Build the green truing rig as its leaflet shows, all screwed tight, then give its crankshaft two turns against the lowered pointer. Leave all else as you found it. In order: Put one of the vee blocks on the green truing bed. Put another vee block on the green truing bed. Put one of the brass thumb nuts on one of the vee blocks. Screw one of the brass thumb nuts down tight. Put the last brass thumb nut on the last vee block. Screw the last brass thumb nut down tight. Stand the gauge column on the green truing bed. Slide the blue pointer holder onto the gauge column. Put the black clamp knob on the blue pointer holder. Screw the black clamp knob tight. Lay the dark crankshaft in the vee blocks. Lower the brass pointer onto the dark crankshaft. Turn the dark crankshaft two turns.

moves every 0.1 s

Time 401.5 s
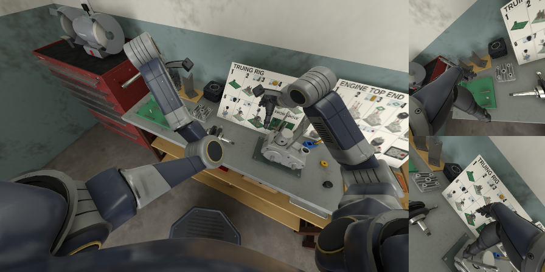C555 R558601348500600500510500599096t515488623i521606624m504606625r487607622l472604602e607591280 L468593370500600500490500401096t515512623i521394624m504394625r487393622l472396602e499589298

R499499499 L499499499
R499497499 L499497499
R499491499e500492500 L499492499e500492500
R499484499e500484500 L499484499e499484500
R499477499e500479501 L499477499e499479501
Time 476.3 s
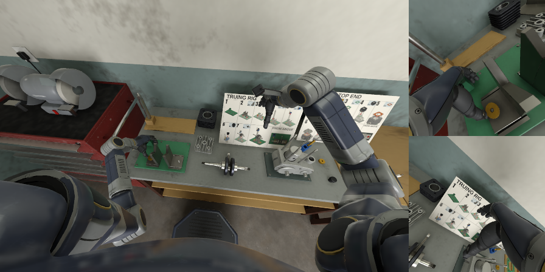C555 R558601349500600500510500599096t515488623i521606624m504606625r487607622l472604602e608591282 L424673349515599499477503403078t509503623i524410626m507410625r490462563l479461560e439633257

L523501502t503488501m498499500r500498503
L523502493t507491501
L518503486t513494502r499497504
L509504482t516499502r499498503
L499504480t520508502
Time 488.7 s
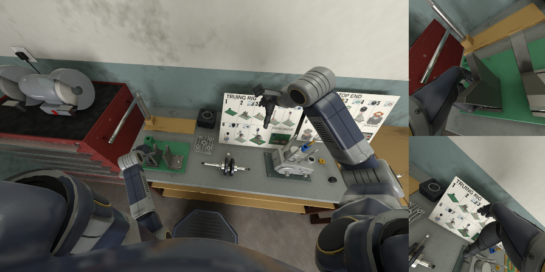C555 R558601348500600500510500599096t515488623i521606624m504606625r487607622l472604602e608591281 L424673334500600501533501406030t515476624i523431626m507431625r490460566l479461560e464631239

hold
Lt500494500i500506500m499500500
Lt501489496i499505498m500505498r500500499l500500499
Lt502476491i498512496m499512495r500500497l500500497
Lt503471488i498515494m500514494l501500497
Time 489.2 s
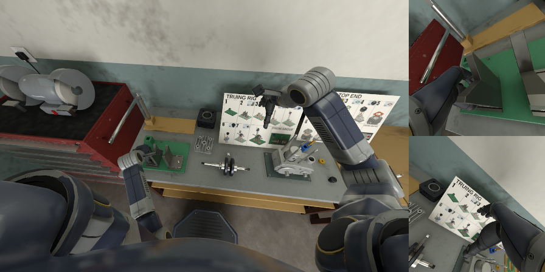C555 R558601348500600500510500599096t515488623i521606624m504606625r487607622l472604602e608591281 L423673334500600501533500406022t516471624i524435626m506435625r490460564l478461558e464631239

L500500499500506500500t502473490i498514495m500512495r500500497
L499500499500513500500t502472489i498514495m500512495r500500497l501499498
L500499499500519500500t502472489i498515495m499513495l501500498
L500499499500522500500t502470488r500500497l500500498
L500499500500521500500t503469487i497517494m499514494r500500497l500500498
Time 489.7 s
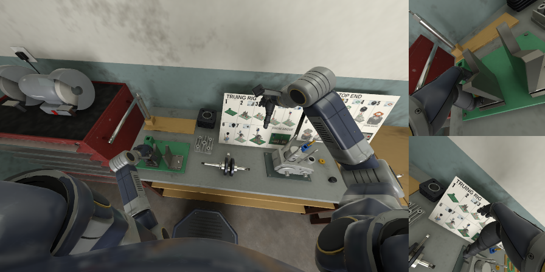C555 R558601348500600500510500599096t515488623i521606624m504606625r487607622l472604602e608591280 L423673334500600500503500400021t516470624i525435625m506435625r490460560l479460555e461632241

L500499500500519500500t503468486m500515494l500500498
L500499500500513500500t503467486i497518494r500499497l500499498
Lt503463483i497520493m500517493l500499498
L500499499
Lt502464483i497519493m500516493r499499499l500499499
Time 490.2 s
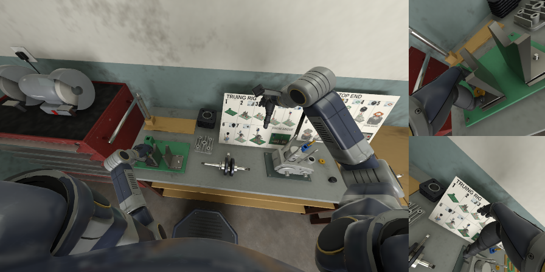C555 R558601348500600500510500599096t515488623i521606624m504606625r487607622l472604602e608591281 L423673334500600500488500401021t516470624i524435625m505435625r490459557l479459552e457633244

Lt502465484i497518493m500515493
Lt502466485r500498499
L500499499500504500500t501467486i497518494
L500499499500512500500
L500500499500519500500
L500500499500523500500t501468486i497518494m501514494
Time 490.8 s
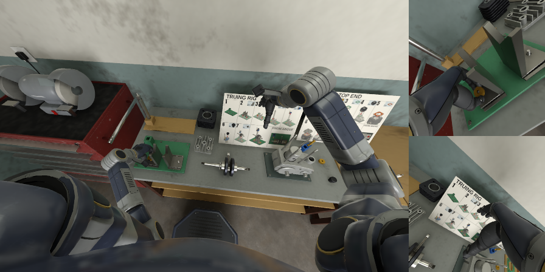C555 R558601348500600500510500599096t515488623i521606624m504606625r487607622l472604602e608591280 L423673334500600500473500404021t516470624i524435625m505435625r490457556l478458551e454633246

L500499499500523500500i497517494
L500499500500521499500t502469487m500514494
L500499499500516499500i498517494
L500499499500509500500
hold
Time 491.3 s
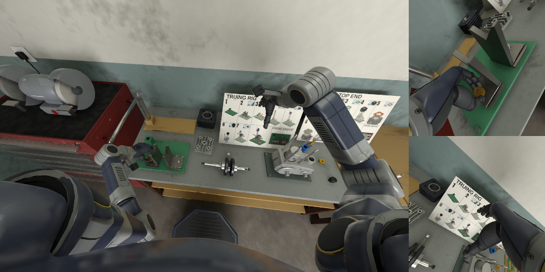C555 R558601348500600500510500599096t515488623i521606624m504606625r487607622l472604602e608591280 L423673334500600500443500418021t516471624i524435625m506435625r490457556l478458551e446634251

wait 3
L501500499t500468487
hold
hold
L501500499500499500500t500479493i498511497m500509497
L501500499500497500500t500495498i500503499m500502499
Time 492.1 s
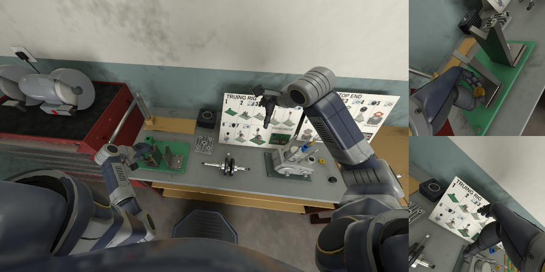C555 R558601348500600500510500599096t515488623i521606624m504606625r487607622l472604602e608591280 L423673334500600500444500417021t516471624i524435625m506435625r490457556l478458551e446634251

L500500499500497500500t500501500i500499500m500499500
L500500499500496500500t500502500i500497500m500498500
L500500499500490500500t500503500i500496500m500497500
L500500499500483500500t500505500i500495500m500495500r500500501l500500501
L500500499500473500500i500498500r500500503
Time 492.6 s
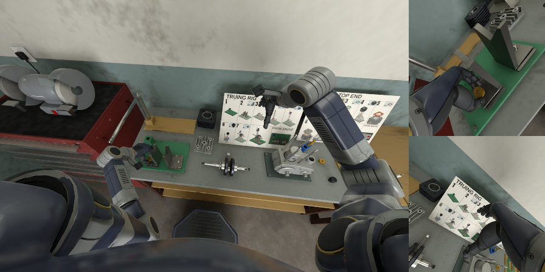C555 R558601348500600500510500599096t515488623i521606624m504606625r487607622l472604602e608591280 L424673334500600500458500409030t515475624i524430626m505431625r490457556l478458551e450634248

L500499499500465500500t500502500m501498500r500501503l501502505
L500499499500462501500m501501500r500502507l500501503
L500499499500463501500t500498500i500501500m501502500r500502508l501502507e524494486
L500499500501469500500t500495499i500502499m500501500r500501505l500501504
L499499500501478500500t500499500i500501500r500500503l500501504
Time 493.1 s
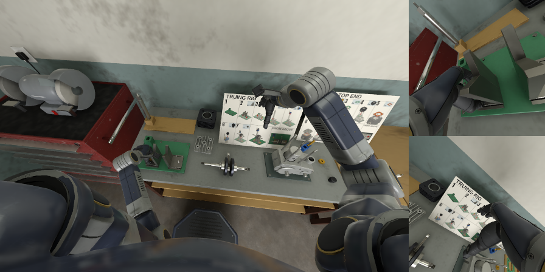C555 R558601348500600500510500599096t515488623i521606624m504606625r487607622l472604602e608591281 L423673334500600500523500403031t515476624i524431625m507430625r490460565l479461559e463631240

L500500500500489500500l500500501
Lm500501500
hold
Lt500496500i500504500m500503500
Lt500495500i500505500m500504500
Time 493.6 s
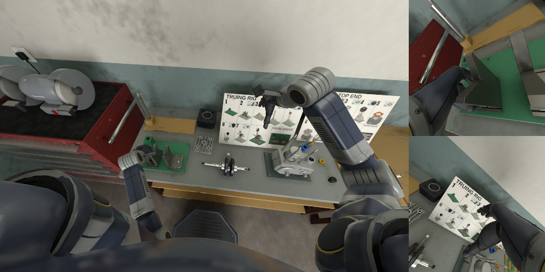C555 R558601348500600500510500599096t515488623i521606624m504606625r487607622l472604602e608591280 L424673334500600500532500405029t515475624i524432626m506431625r490459566l479461560e464631240

Li500506500m500504500
Lt500499500i500501500m500499500
Lt501485496i499507498m500506498r500500498l500500499
Lt503471489i498514495m499513495r500500497l501500497
L499500499500501500500t504462482i497520492m499518492
L499500499500507500500t504463483r499500497l501499497
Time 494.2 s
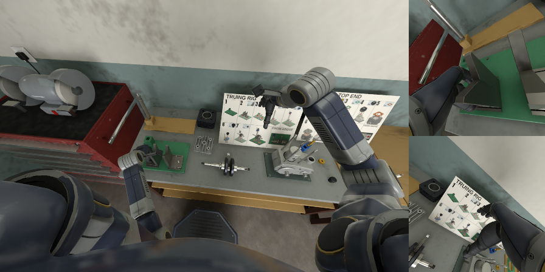C555 R558601348500600500510500599096t515488623i521606624m504606625r487607622l472604602e608591280 L424674334500600500530500405021t516470624i524436625m506434625r491460563l479461557e464631240

L499499499500515500500i497520493m500518492r499500497l501500497
L498499499500520500500t503464484l500500498
L499499499501522500500t500467486i496517494m500517493r500500497l500500498
L500499499501521500500t499466485i495518494l500500498
L500499499500518500500t498465484i496519493r500499497l500499498
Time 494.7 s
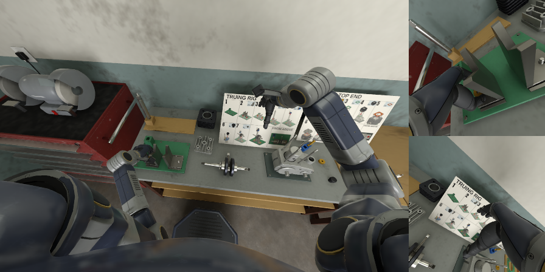C555 R558601348500600500510500599096t515488623i521606624m504606625r487607622l472604602e608591280 L424673334500600501494501400020t521470624i524435625m506435625r490460559l479461553e459632242

L499499499500511500500t497466485i497519493r500499497l500499498
Lt496467485
hold
Lt495467486i497519493m500515494r500499499l500499499
L500499499500502500500
L500499499500510500500
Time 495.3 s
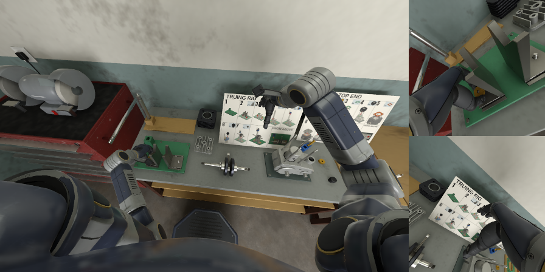C555 R558601348500600500510500599096t515488623i521606624m504606625r487607622l472604602e608591280 L423673334500600501485501401020t519470624i524435626m506435625r490458556l478459551e457633244

L500500499500518500500t495468486i497518493r500499499
L500500499500522500500
L501499499500523500500t494469487i498518494m500513494
L501499499500522500500
L501499499500519499500t493469486
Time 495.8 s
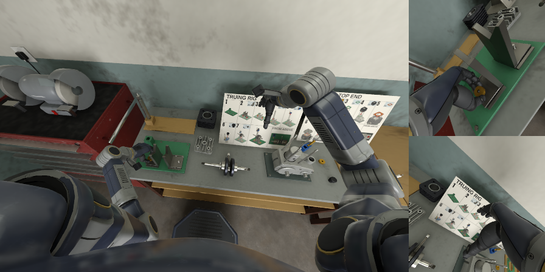C555 R558601348500600500510500599096t515488623i521606624m504606625r487607622l472604602e608591280 L423673334500600501449501414020t520470624i525434626m506436625r490457556l478459551e449634249

L502499498499512499500
hold
hold
L501499499500500500500
Lt492469486i496519493
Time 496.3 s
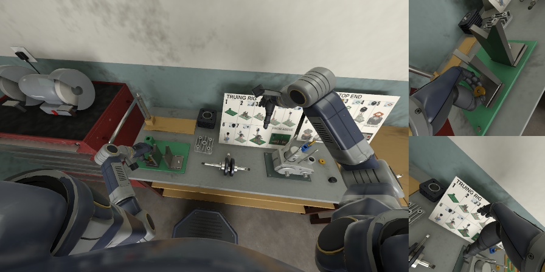C555 R558601348500600500510500599096t515488623i521606624m504606625r487607622l472604602e608591280 L423674334500600500444500417020t519470624i525434626m506436624r490457556l478459551e446634251

hold
hold
L500499499500500500500t491469486
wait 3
Lt493470488i497518494m500512495
L501499499t495485496i499509498m500506498
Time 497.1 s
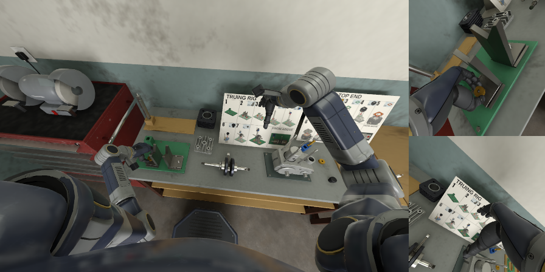C555 R558601348500600500510500599096t515488623i521606624m504606625r487607622l472604602e608591280 L423673334500600500445500417021t518471624i524434626m505436624r490457556l478459551e446634251

L502499498500500500500t501500500i500499500m501500500
L502500498500498500500t500501500i500498500m500498500
L502500498500497500500t500502500i500497500m500497500
L502500498500491500500t499503500i500497500m500497500
L501500499500483500500t499504500i500497500m501496500r500501502l500501502
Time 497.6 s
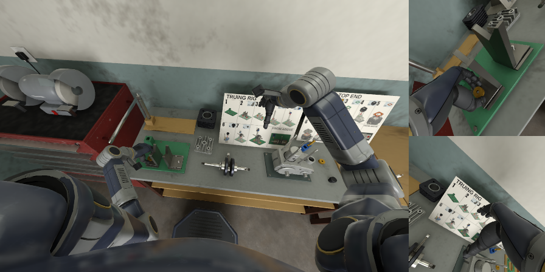C555 R558601348500600500510500599096t515488623i521606624m504606625r487607622l472604602e608591280 L424674334500600500455500411028t518474624i524430626m505432625r490457556l478459551e449634249

L499499499500473500500t498504500m501496500r500501504l500501503
L499499499500465500500t498502500m501498500r500503505l501503504
L500500499500462501500t498500500i499500500r500501506l501501505
L500500500500463501500t498499500i499502499r500501507l501501506
L500499500501469500500m500502500r500501503l500500503
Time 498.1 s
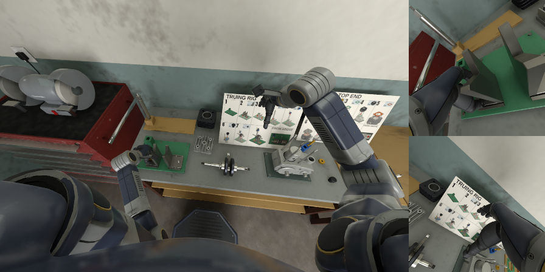C555 R558601348500600500510500599096t515488623i521606624m504606625r487607622l472604602e608591281 L423674334500600500518500402032t515477624i524430625m507429625r490460565l479461558e460632241

L499499500501478500500i500501500r500500502l500500502
L499499499500488501500
L500499499
Lr500500501
Lt500496500i500505500m500504500
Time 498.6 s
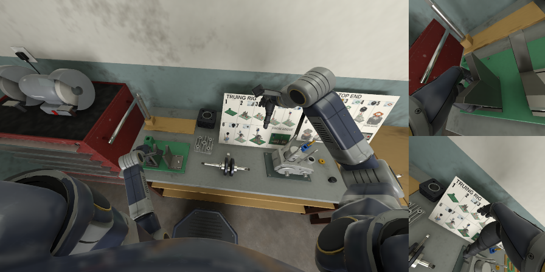C555 R558601348500600500510500599096t515488623i521606624m504606625r487607622l472604602e608591280 L424673334500600500533500406030t515476624i524431626m506431625r490460566l479461559e462631239

Lt500495500i500506500
Lt500495500i500506500m500505500
Lt500499500i500502500m500501500
Lt501485495i499508497m499506497r500499498l500500499
Lt503471489i498515494m499513494r500500497l501500497
L500500499500501499500t505462483i497520492m499518492
L499500499500508499500r500500497l501499497
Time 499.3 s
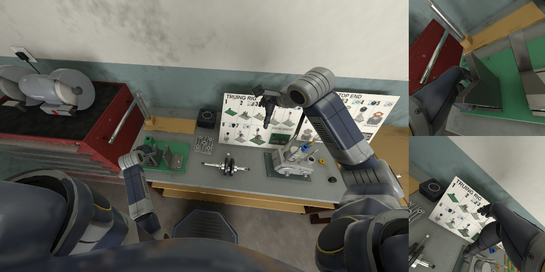C555 R558601348500600500510500599096t515488623i521606624m504606625r487607622l472604602e608591280 L424673334500600500532500405021t514471624i525435625m506435625r490460564l479461557e462631239

L499500499500515500500i496520493r500500497l501499498
L500499499500520500500l500500498
L500499499500522500500r500500497l500500498
L500500500501521500500
L501499499501518500500t498465484i498522492r500500497l500499498
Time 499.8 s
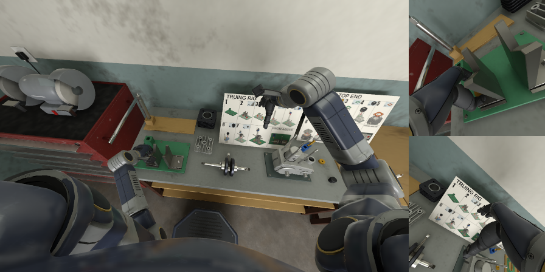C555 R558601348500600500510500599096t515488623i521606624m504606625r487607622l472604602e608591280 L423674334500600500497500400020t521470624i523434626m505437624r491460559l479460554e458632242

L502499499500511500500
Lt494466484r499499498l500499498
hold
Lt492467485i496521492m501513494l500499499
L502499499500502499500t491467485r500499499
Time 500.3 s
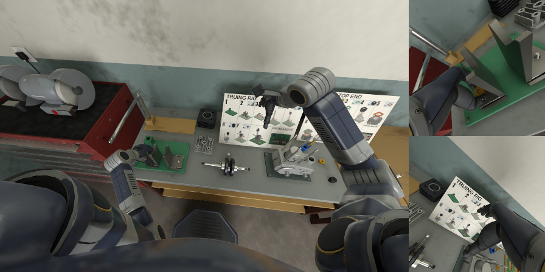C555 R558601348500600500510500599096t515488623i521606624m504606625r487607622l472604602e608591280 L423674334500600500488500401019t522470624i524434626m505438624r490459557l478459551e457633243

L502499499500510499500
L502499499500519500500t490468486m501513494r500498499
L502499499500523500500
L502499499500524500500t488468485
L502499498500523500500
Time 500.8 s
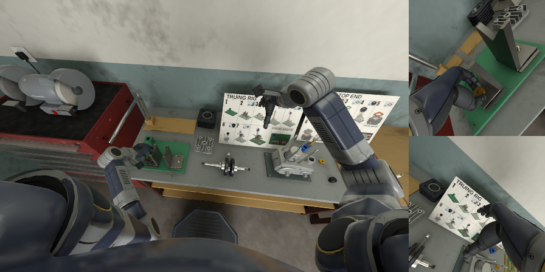C555 R558601348500600500510500599096t515488623i521606624m504606625r487607622l472604602e608591280 L424674334500600500455500411019t521470624i522437625m505436625r490457556l478458551e451634248

L501499498500519500500t494475490i499516495m500510495
L498499500500510500500t497492498i500502500m500506498
L495499501500502501500t503501500i500494501m499502499
L496500501500498500500t503503500i500492501m499501499
L496500500500496500500t502504500i499493501m499499499
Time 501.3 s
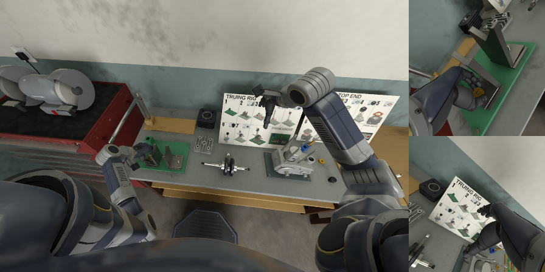C555 R558601348500600500510500599096t515488623i521606624m504606625r487607622l472604602e608591280 L424674334501600500445501416024t524472624i523433625m505434625r490457556l478458551e447634251

Lt500504500i499494500m500498499
Lt495510500i500493500m501492500r500502504l500501501
L500499499500499500500t494507501i501495500r500501504l501502505
Lt494505501m501495501r500502507l500501504
Lt496501501i501500500l500501503
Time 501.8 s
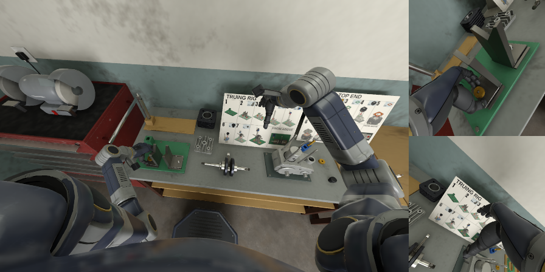C555 R558601348500600500510500599096t515488623i521606624m504606625r487607622l472604602e608591280 L423673334501600500447500415041t517481625i523425626m506426625r490459562l478460555e447634251

Lt497500500r500501505l500500502
Rr500499500 L500500499r500500502
Ri501500500m501500500r500480501l501492504 Lr500500502l500500502
Ri502500500m502500500r501448487l503463506
Ri502500500r502437457l507439486 Ll500500502
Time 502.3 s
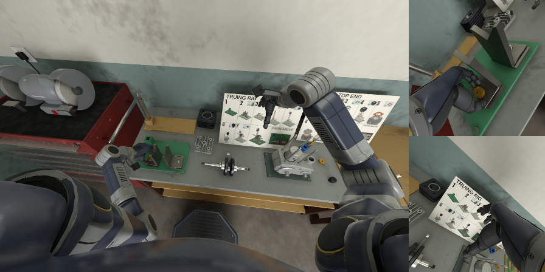C555 R558601348500600500510500599096t515488623i522605624m505606625r488567616l474579609e608591280 L423673334500600500447500415040t515481625i523426626m506426625r490460566l478460558e447634250

Rr502458447l506447460
Rr502486461l505473456 Ll501500501
Rr501499487l501496474
Rr500500498l500500491
R501500499r500500498 L500499499l500501501
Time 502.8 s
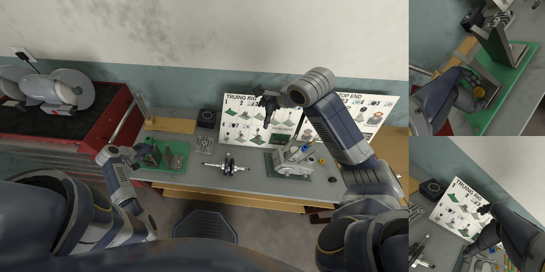C555 R558601348500600500510500599096t515488623i523606624m506606625r490539569l479538563e608591280 L424673334500600500447500415040t515481625i523426626m506426625r490460566l479460559e447634250

R506500500500501500500l500500498 L500496499
R514501501500502500500t500504501i500493501m500496500r500501497l500501497 L500491499
R526503502500504500500t500512501i500485501m500488500 L500483500
R537505503500506500500i501486501m500488500 L500476500501498500500t500503500i500497500m501496500
R545506504500507500500t500513500i501489500m500488500e510504479 L501470502502495500500
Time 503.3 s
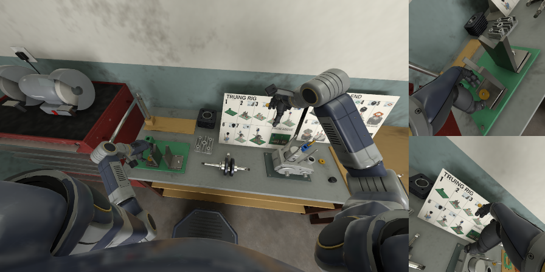C555 R572603350500600499517501598079t515499624i524591626m506595625r490540566l479539560e610593275 L424665334500600501449501414043t515482625i523424626m506424625r490460566l478461560e447634251

R551507505501508500500t500512500i500489500m500488500e510503478 L502466505502492500500
R553507505501508500500t500513500i500489500m500488500e508503480 L502465508503489499500m500499500
R553507505500508500500t500506500i500496500m500489500e506502483 L503465510505486499500
R552507506500508499500t500505500i500496500m501495500e505500487 L503465511506484499500
R552508505500508499500t500504500m501496500e504499489 L503465511505484499500
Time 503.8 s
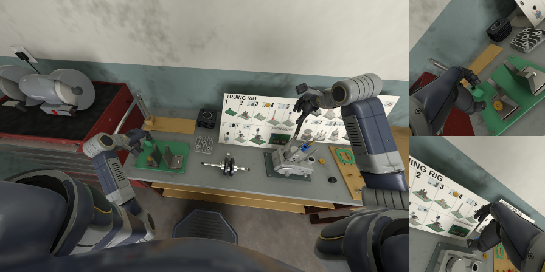C555 R601608354500600499532501595052t515512624i524580626m506580625r490540566l479539560e614594265 L425646340500600509472509404046t515484625i523423626m507422625r490460566l478461560e446634252

R550511502500508500500t500499500i500499500m500499500e503502488 L503465511505484499500
R547515498501508500500t500506499i500496499m500495499r500500499l500500499e502505487 L503465512506483499500
R543522492501509499500t500502500i500499500m500499500r500499500e500509484 L503465512506483499500
R541528488500509499500t500506500i500497500m500497500r500500499 L503465511506484499500e485498511
R538531485500508499500t500499500i500502500m500502500r500500501 L503469510505485499500
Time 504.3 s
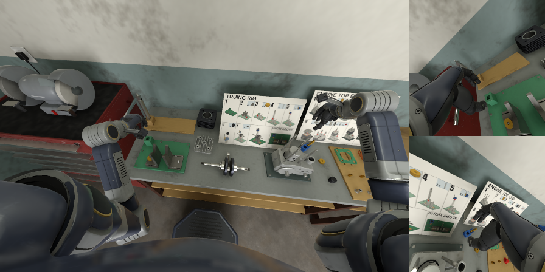C555 R626620351499600499547501588044t515517624i524576625m506576625r490540565l478539559e615598257 L427626347497598519503520402046t515484625i523423626m507422625r490460566l478461560e440633256

R537533483501508499500 L501474508504487499500
R537534483501508500500t500498500i500502500m500502500 L502481506503491499500
R537534483500508500500 L501488503502495500500
R537533483500508499500e495508489 L500494501501497500500
R537533483500508499500e496506490
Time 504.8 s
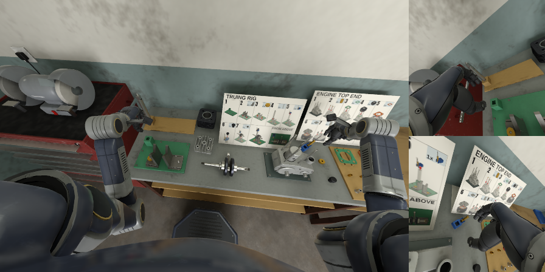C555 R647639342500600500560500580048t515516624i524578625m506578625r490540566l478539559e611605248 L428619350495597523516523404046t515484625i523423626m507422625r490460566l478461560e436632261

R537534483500508500500e496506494
R536533483501508500500e496505497
R533532484501508499500e497503499
R528531486500507499500
R520528490500505499500
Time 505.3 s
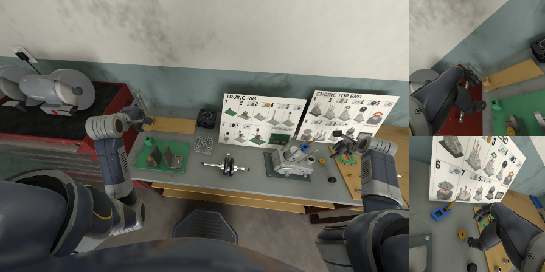C555 R666658334499600500571501571048t515516624i524578625m506578625r490540566l478539559e610607247 L428619350495597523516523404046t515484625i523423626m507422625r490460566l478461560e436632261

R512523495
R504515498
R500508499 L498500499
hold
hold
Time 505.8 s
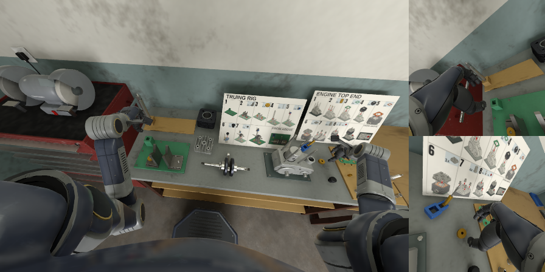C555 R668664334500600500571500570048t515516624i524578625m506578625r490540566l478539559e609608248 L427619350495597523516523404046t515484625i523423626m507422625r490460566l478461560e436632261

R499499499
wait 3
R498498499
R498497499 L498500499
hold
hold
R499499499
L499500499
R498500499
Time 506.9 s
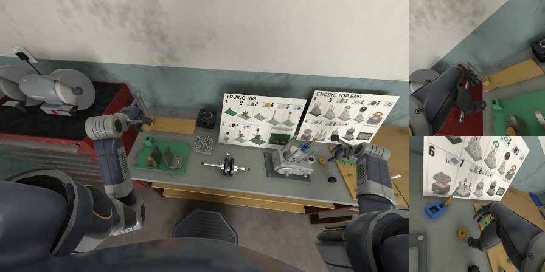C555 R668664334500600500571500570048t515516624i524578625m506578625r490540566l478539559e608608248 L427619350495597523516523404046t515484625i523423626m507422625r490460566l478461560e436632261

R496502499
R494507499
R493512498
R494516499
R496520499
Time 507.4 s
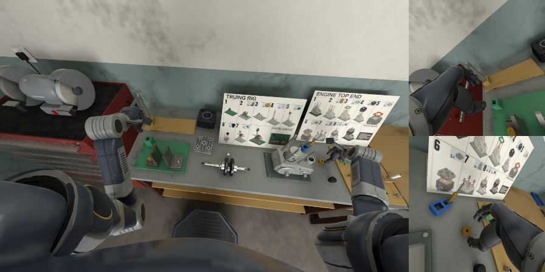C555 R665670333500600500571500570048t515516624i524578625m506578625r490540566l478539559e606611248 L427619350495597523516523404046t515484625i523423626m507422625r490460566l478461560e436632261

R498520499t500501500i500499500
R499518499t500506500i500497500m500497500r500500499
R499513499t500503500i500497500r500500499
R498508499t500504500m500498500
R499504499t500509499i500495499m500496499r500500498l501500498
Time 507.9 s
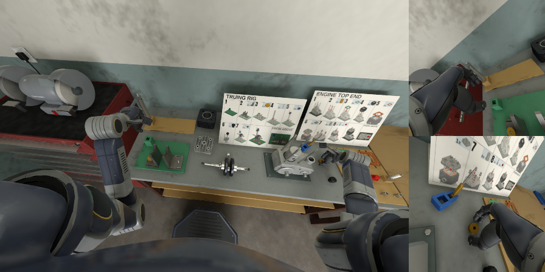C555 R665679333500600500571500570041t515519624i524576625m506576625r490540565l478539559e605612250 L427619350495597523516523404046t515484625i523423626m507422625r490460566l478461560e436632261

R499501499500501500500t500502500i500499500m500499500r500500501l501500500
Rt500506499i500496499m500496499r500500499l500500499
Rt500495501i500501501m500500501r500500501l500500502
Rt500502501i500496501m500496501r500500501l500500501
Rm500496501
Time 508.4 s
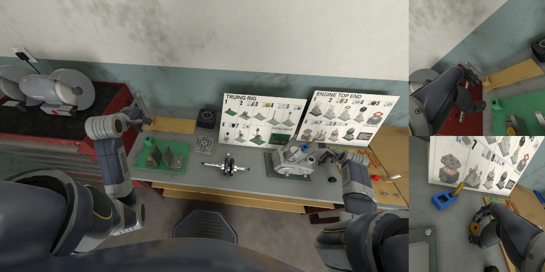C555 R665679333500600500572500570033t515523625i524572626m506572626r490540566l479539559e604612250 L427619350495597523516523404046t515484625i523423626m507422625r490460566l478461560e436632261

Rt500505500i500494500m500495500
Rt500505500i500493500m500494500
Rt500505500i500493500m500494500
Rt499500500i500498500m500497500
Rt500507498i499496498m500498498r500500499
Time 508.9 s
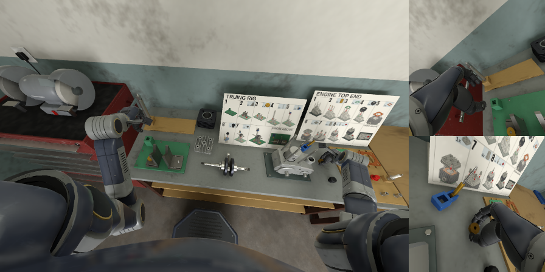C555 R665679333500600500572500570025t515526625i524566626m506566626r490540566l479539559e604612250 L427619350495597523516523404046t515484625i523423626m507422625r490460566l478461560e436632261

Rt501513496i499494497m500496497r500500497l500500497 L499500499
Rt502518494i499492497m500494497l501500497
Rt502517495r500500497
Rt502515496m499493498r500500497l501501498
Ri498491498l500500498
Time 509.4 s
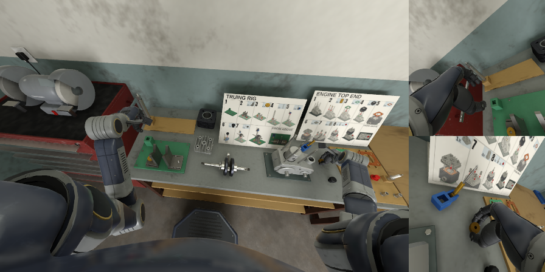C555 R665679333500600500572500570022t515529624i524565625m506566625r490540562l479540556e604612250 L427619350495597523516523404046t515484625i523423626m507422625r490460566l478461560e436632261

Rr500500497l500500498
Rr500500497l500500498
hold
R500496499r500501497l500501498
R500492499e504497497
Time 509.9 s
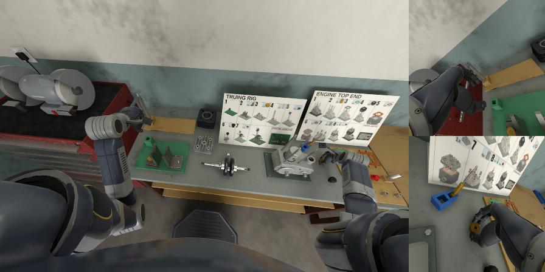C555 R665678333500600500572500570022t515528624i524566626m506566625r490540558l479540553e604612250 L427619350495597523516523404046t515484625i523423626m507422625r490460566l478461560e436632261

R498485501
R495477503r499501499l500501499
R488470507
R481467512
R473467518r500502499
